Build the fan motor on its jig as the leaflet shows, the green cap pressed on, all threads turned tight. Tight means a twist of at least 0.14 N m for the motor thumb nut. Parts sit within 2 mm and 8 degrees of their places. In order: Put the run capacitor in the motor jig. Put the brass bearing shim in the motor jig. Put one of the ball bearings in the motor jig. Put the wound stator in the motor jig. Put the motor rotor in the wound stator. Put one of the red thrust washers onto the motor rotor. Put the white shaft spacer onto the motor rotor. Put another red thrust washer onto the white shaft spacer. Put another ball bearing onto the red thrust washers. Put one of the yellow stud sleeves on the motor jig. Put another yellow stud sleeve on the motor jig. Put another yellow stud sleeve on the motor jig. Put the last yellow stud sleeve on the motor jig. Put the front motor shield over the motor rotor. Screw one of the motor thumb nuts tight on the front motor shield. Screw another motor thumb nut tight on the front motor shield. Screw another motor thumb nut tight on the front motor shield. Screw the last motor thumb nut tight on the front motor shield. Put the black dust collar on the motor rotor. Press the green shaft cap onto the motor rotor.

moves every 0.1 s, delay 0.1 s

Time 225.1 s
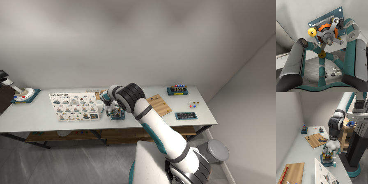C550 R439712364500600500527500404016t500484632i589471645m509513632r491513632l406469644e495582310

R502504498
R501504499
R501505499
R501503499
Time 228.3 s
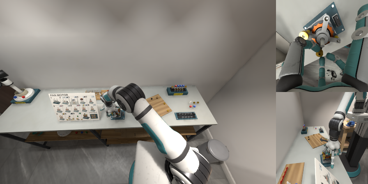C550 R440714364500600500510500401026t500479632i612464630m512516632r488517632l387463629e494582311

R489499485500473500500
R500498478500474500500
R507498486500485500500
R509499499500498501500i501499499
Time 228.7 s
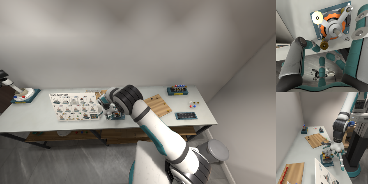C550 R437714358501600500546500411025t500479632i612464630m512516632r488517632l387463629e493581308

R505499506500508501500
R501499507500514500500
R503499508500518499500
R506499507500519500500t500498501
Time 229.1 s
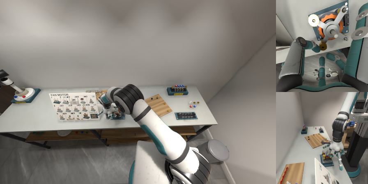C550 R437714360500600500534500406025t500480632i613463629m512516632r488517632l387463629e494582309

R510500505500519500500
R513501502499518500500
R510501503499512500500t500503499
R505500505500503500500
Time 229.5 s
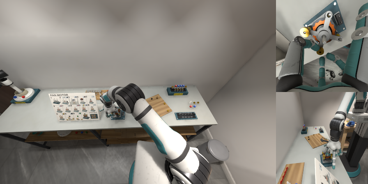C550 R440714362500600500509500400028t500476634i613463629m512516632r488517632l387463629e494582310

R493499502500490500500t500503498
R484499495500479500500t500501499
R488499484500473500500
R500499478501474500500
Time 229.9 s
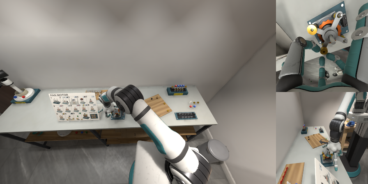C550 R436714362500600500529500404025t500479632i613463629m512516632r488517632l387463629e493584310

R508498486501485500500
R509498499500498500500
R505499506499508500500
R502500508500515500500
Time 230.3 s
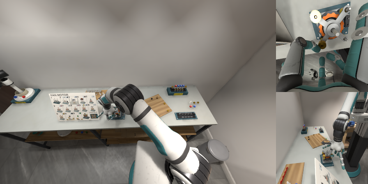C550 R437714358500600500544500410025t500480632i613463629m512516632r488517632l387463629e493581308

R503499508500518500500t500499501
R506499507500519500500
R510500505500519500500t500499501
R513501502499518500500
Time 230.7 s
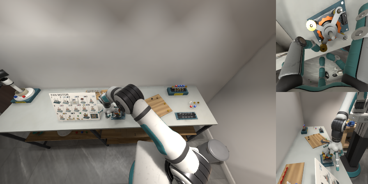C550 R438714362500600501521501402027t500477634i613463629m512516632r488517632l387463629e494582309

R510501503499512500500
R505500505500503500500t500503498
R493500502500490500500
R484499495500479500500
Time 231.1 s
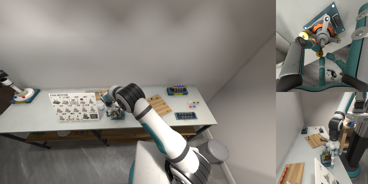C550 R440714364500600500511500401026t500479633i613463629m512516632r488517632l387463629e494582311

R489499484500474500500
R500499478501475500500
R507498486501485500500
R509498499500497500500
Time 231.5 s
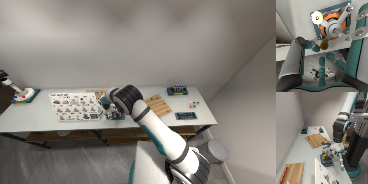C550 R437714357500600500545500411026t500479632i613463629m512516632r488517632l387463629e493582308

R505499506499508500500
R502500507500514500500
R502500506500511500500t500499501
hold
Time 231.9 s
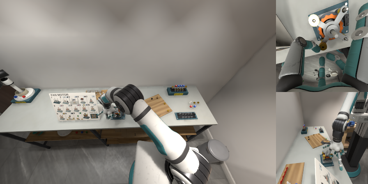C550 R437714360500600500535500406025t500480632i613463629m512516632r488517632l387463629e493582309

hold
R505500499
Rt500499501
R506500501500504500500
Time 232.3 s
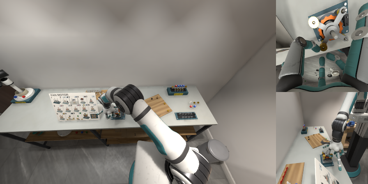C550 R437714360500600500534500406025t500479632i613463629m512516632r488517632l387463629e493582309

R507500503500511500500t500499501
R509500504499517500500
R511501502499519500500
R510502501500516499500t500503499
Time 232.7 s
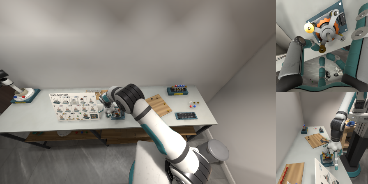C550 R438714362500600500518500402028t500476634i613463629m512516632r488517632l387463629e494582309

R507501504500509499500
R500500505500498500500t500504499
R488499500500485500500
R485499491500476500500t500501499
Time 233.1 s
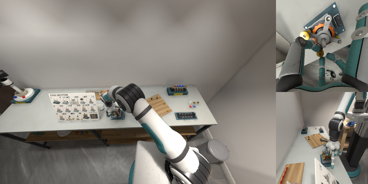C550 R439714364500600500513500401025t500479633i613463629m512516632r488517632l387463629e494583311

R494499480500473500500
R504499480500478500500
R508498491t500499500
R508499502500502501500
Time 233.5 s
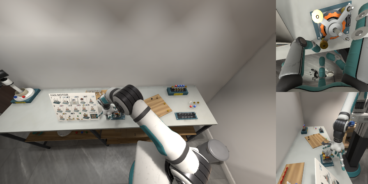C550 R437714357501600500546500411025t500480632i613463629m512516632r488517632l387463629e492582308

R503499507500511501500
R502499508500516500500
R505499508500518500500t500499501
R508500506500519500500
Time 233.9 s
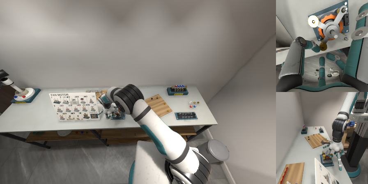C550 R437714360500600501532501405026t500479632i613463629m512516632r488517632l387463629e494582309

R511500503499519499500
R511501501499516499500
R508501504500509500500
R501500504500499500500t500503498
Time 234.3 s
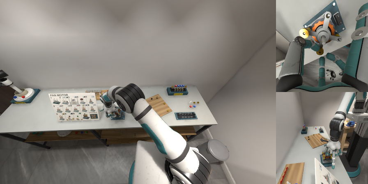C550 R440714362500600500509500400027t500477634i613463629m512516632r488517632l387463629e494582310

R488499500500485500500t500502499
R485499491500476500500
R494499481500473500500
R504499480500478500500
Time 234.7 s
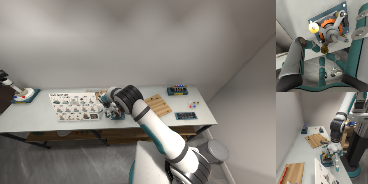C550 R436715361500600500533500405025t500479632i613463629m512516632r488517632l387463629e493584310

R508498491
R507499502500502500500t500499500
R503499507500511500500
R502499508500516500500
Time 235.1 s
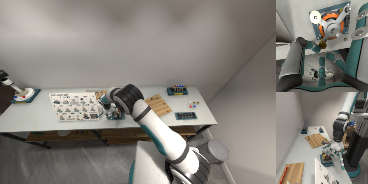C550 R437714358500600500543500410025t500480632i613463629m512516632r488517632l387463629e493581308

R505499508500518500500
R508500506500519500500t500499501
R511501503500519500500
R511501501499516500500
